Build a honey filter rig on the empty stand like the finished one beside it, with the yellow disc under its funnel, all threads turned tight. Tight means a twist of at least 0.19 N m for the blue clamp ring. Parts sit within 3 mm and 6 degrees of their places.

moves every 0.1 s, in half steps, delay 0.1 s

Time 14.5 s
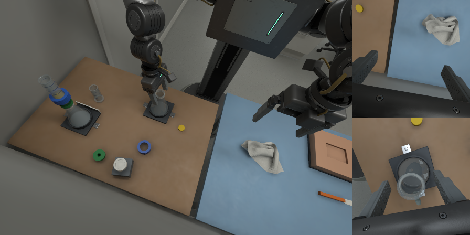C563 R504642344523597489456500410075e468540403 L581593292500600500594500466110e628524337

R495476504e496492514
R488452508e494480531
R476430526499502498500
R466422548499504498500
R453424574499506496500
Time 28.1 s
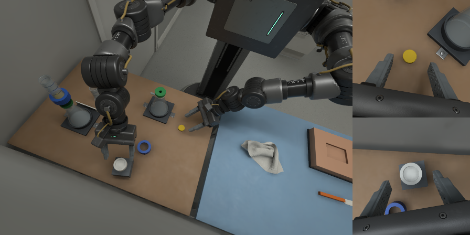C563 R470647279497587450400501506072e483586372 L535660323434574486480500598060e629571316

R499528484
R500514492500500500460
R499502496500500500460
R500500500501500502460
R500500500501500502460
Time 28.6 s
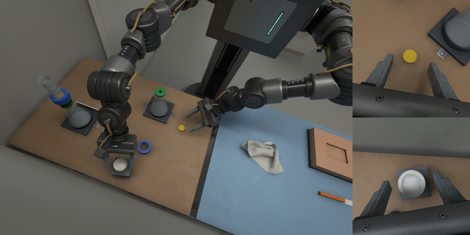C563 R470652276498587450400501506070e489587369 L535660323434574486480500598060e628571316

R500500500500500500460
R500500500500500500460 L500500500
R500496500500500500490
R500478500500500500490
R498456501500500500490
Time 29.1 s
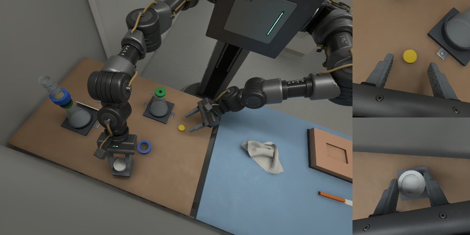C563 R470652276497587450400500506043e489586369 L535661323434574486480500598060e628571316

R501436502
R503428510500496500500
R512422534500482500500
R519420563500464500500
R526422595500446500500
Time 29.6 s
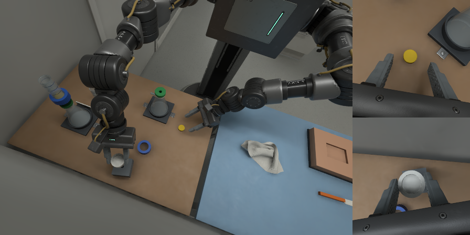C563 R472636279500587450400500499043e479578375 L535661323434574486480500598060e629571316

R529430614499436498500e406470599
R537440625499430498500e414458605
R540446630502428499500e432438601
R541450632502426499500e449430594
R538452635502424499500e462426590
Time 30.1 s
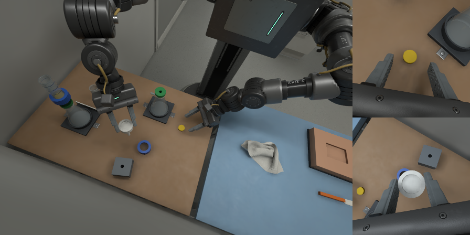C563 R479621306525586456414499448043e461567399 L535661323434574486480500598060e629571316

R536456635501424498500e472432583
R536458637501426498500e481436577
R534466630504430499500e490442565
R529476614502436499500e496450551
R523492587502450499500
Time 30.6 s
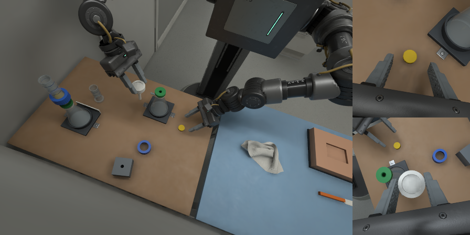C563 R486612335544587476453499412043e456555415 L535660323434574486480500598060e629571316

R515506558502468499500
R507512529502484499500
hold
hold
hold
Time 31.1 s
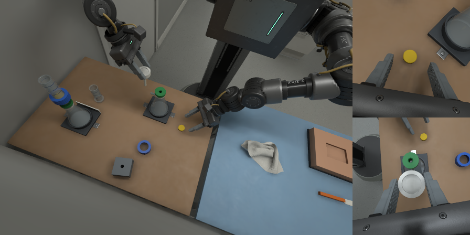C563 R490612348548587488477500403043e455552420 L535661323434574486480500598060e629571316

hold
hold
R520500496
R541502490
R559504487
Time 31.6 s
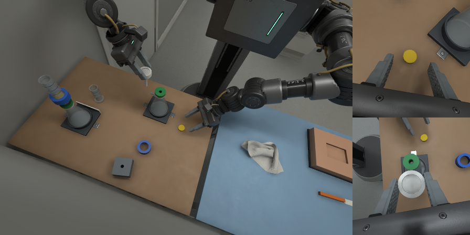C563 R492612348549587488477500403043e455552420 L535661323434574486480500598060e629571316

R563504486
R555508488
R541512490
R524512495
R510510499
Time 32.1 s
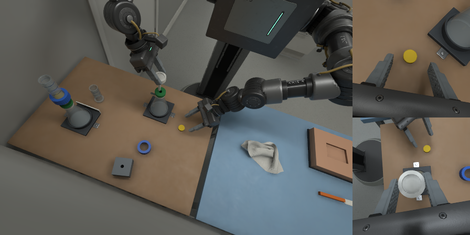C563 R504614345548587488477500403043e456553415 L535661323434574486480500598060e629571316

R502510499
R500510500
R498508501
R500506500
hold
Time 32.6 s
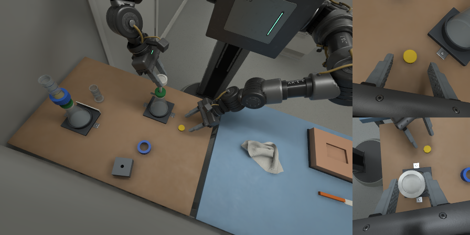C563 R505617344549587488477500403043e456555415 L535661323434574486480500598060e629571316

hold
hold
R500514500 L486518496
R500530500 L471534494
R500542500 L465542494
R498542501 L469534493
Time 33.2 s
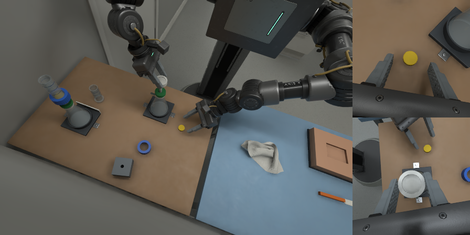C563 R505621344548587488477500403043e455558414 L531665322434574486480500598060e625576317

R501540502 L480522495500500500500
R501534502 L491512498500500500460
R502520499 L498502499500500500460
R500508500 L500500500500500500460
L500500500500500500460
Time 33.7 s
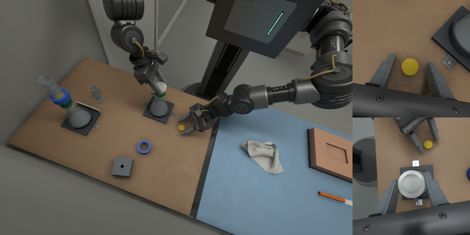C563 R505628345549587488477500403043e455561414 L528669321434574486480500598046e622579318

L500500500500500500468
hold
R500502500500500500529 L500496500
L500472500
L500442500
L500404500
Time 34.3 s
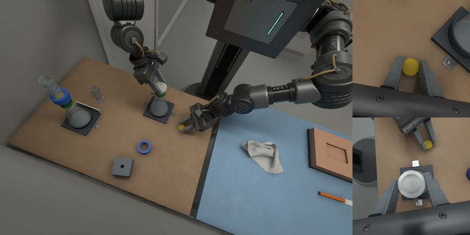C563 R505628344549587488477500403057e455561414 L528666321434574486480500598028e623575318

L502378501e517402508
L501360502e519392513
R499496502 L497360505500502500500e520394519
R485478505500502500500 L491370513500506500500e515408523
R467462508501506502500 L484386523500512500500e508420527
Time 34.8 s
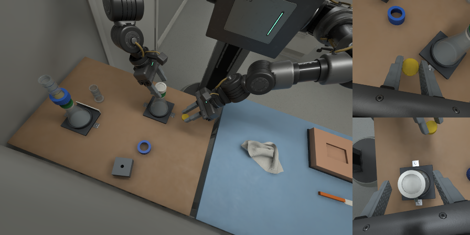C563 R505628345549587488477500403072e455561414 L528639322434574487480500598028e627556320

R429462513501524504500e490478545 L468412547500522500500
R395480520505544509500 L451436569502530499500
R368504526505562511500 L441460584500538500500
R356522528508570512493 L438472587500540500500
R352532527510574514500 L453494568500532500500
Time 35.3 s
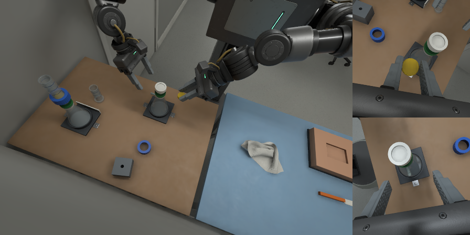C563 R486623348540589479453500412072e451559425 L519619334433574500499500600028e623544327

R354532528512576513500 L473510541500518500500
R358532529514576513500e492512536 L490516515501508502500
R359532531514576511500e496506522
R363534530515572508500
R377536528512564507500
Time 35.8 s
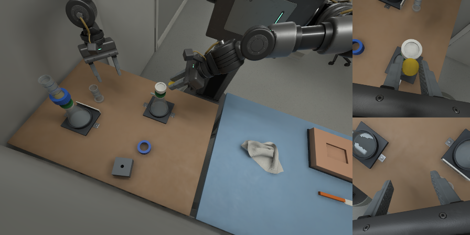C563 R451630355515594470410501456065e448563436 L512620343434574510515500599028e617546329

R414540521509544503500
R450540513507526502500
R480528504503512503500
hold
hold
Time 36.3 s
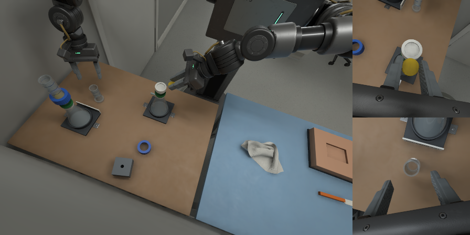C563 R432639360504597474401501488065e448566435 L512620343434574510515500599028e617546329

hold
hold
L478502504
L456504507
L445508510
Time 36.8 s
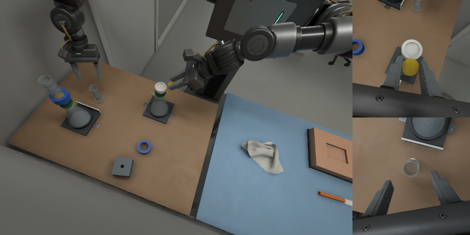C563 R432639359502597474401500489065e448566435 L510620344433574510515500599028e614547331

R498500501 L450512508
L470514505
L490512501
L502508499500500500500
L504506501
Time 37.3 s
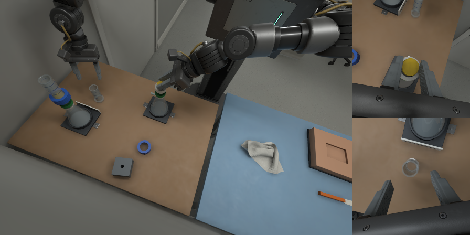C563 R432639359503597474401500489065e448566435 L502622345434574510515500599028e608550333

L501506502
hold
L500502500
hold
hold
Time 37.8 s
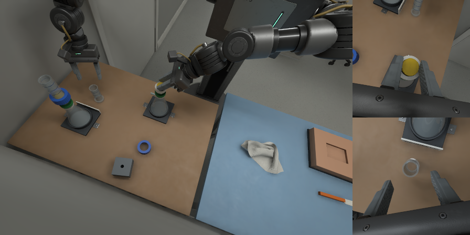C563 R432639359503597474401500489065e448566435 L502624345434574510515500599028e608551333

hold
R500522494 L500500500
R502546487 L500502500
R503566482
R503566480 L500502500500500500532
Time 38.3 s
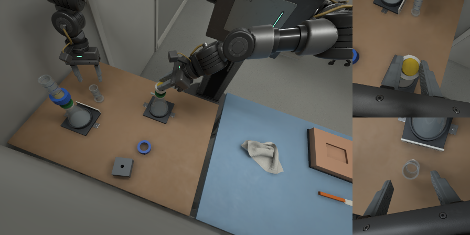C563 R432645358503597474401500489065e448569433 L502624345434574510515500599028e608551333

R502558485
R503542489
R502526493
R501512496500500500460
R501504498500500500460
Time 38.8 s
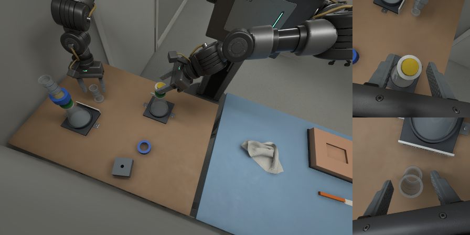C563 R433656355503597474401500489065e448573430 L502624345434574510515500599060e608551333

R502500499500500500460
hold
R501498502500500500460
R500500500500500500464
R500496500 L504496499500500500520
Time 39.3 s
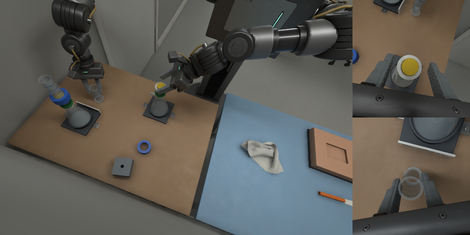C563 R433656355503597474401500489034e448573430 L502624345434574510515500599060e608551333

R500474500 L518482497
R500446500 L532468495
R502412499 L543472489
R506388500500498500500e507446504 L545490485
R524382497500490500500e511438501 L541528477e531506476
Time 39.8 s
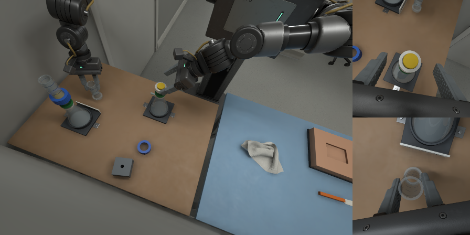C563 R432648355503597474401500489034e448570430 L507620344434574510515500599080e613547331

R546390493500478500500e515432500 L536556473
R576408490500466500500e515438495 L529562473
R599420488502454499500e521436492 L523548479
R615430487502448499500e521442486 L513526488
R619436486500446500500e523446479
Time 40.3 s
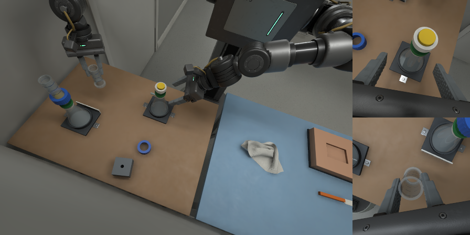C563 R448621353509597476407500465034e453552430 L515630338434574510515500599080e619553325

R623442485499444498500e527444478
R623446485499442498500e531444472
R625450486501442498500e534448465
R627454486502442499500
R621462485500444500500
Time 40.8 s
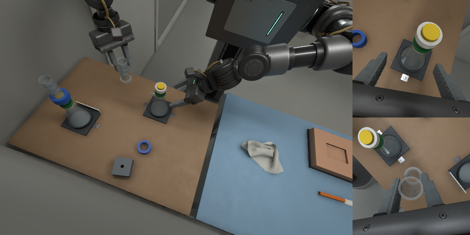C563 R477608350519597482432500426034e460539423 L515631338434574510515500599080e619553325

R609472487500450500500
R579492491499464498500
R551508495499476498500
R524512497499488498500
hold
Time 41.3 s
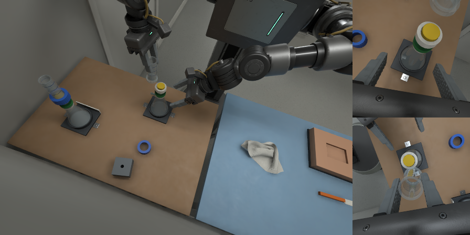C563 R497605347523597489459500409034e464536415 L515631338434574510515500599080e619553325

hold
hold
R517502495
R530506489
R537510485
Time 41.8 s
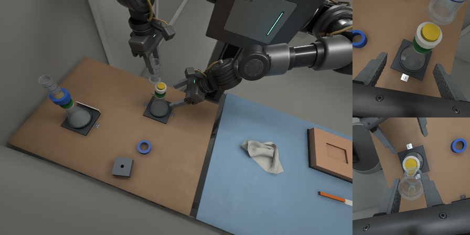C563 R499605347524597489460500408034e464536415 L515631338434574510515500599080e619553325

R531514487
R519512492
R506510498
R500508500 L501500502
R498510501
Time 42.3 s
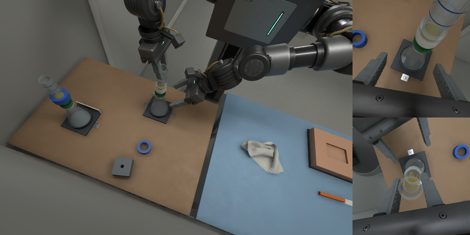C563 R504608344524597489460500408034e466537411 L515631338434574510515500599080e619553325

R500508500
R500506500
hold
hold
hold
R500502500
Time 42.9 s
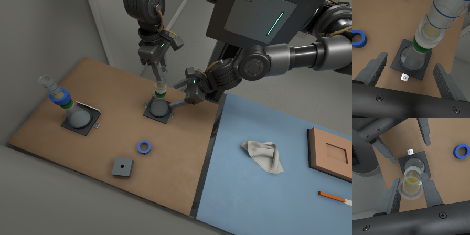C563 R504610344524597489460500408034e465538411 L515631338434574510515500599080e619553325

R502504499
hold
R501502502500500500531
hold
hold
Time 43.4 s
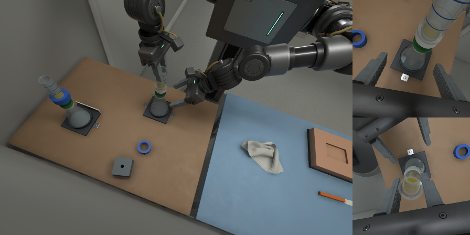C563 R504611344524597489460500408034e465539411 L515631338434574510515500599080e619553325

hold
hold
hold
hold
hold
